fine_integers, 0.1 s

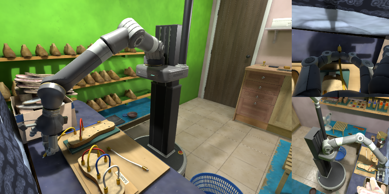R 785 67 41, 21 -11 -97, 2 -99 11, 0, tips 0 -13 160, 30 124 157, 0 7 162, -30 125 157. Base. Camera 861 732 498, -66 -66 -36, -71 70 3
78512,6699,4088,30124,501,3198,0,0,-1281,15997,3034,12432,15686,0,703,16220,-3034,12473,15701,0,0,0

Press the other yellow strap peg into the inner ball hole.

78610,6816,4972,30130,500,3159,0,0,19,14997,3034,11732,16286,0,-1597,14620,-3034,11773,16301,2,0,5
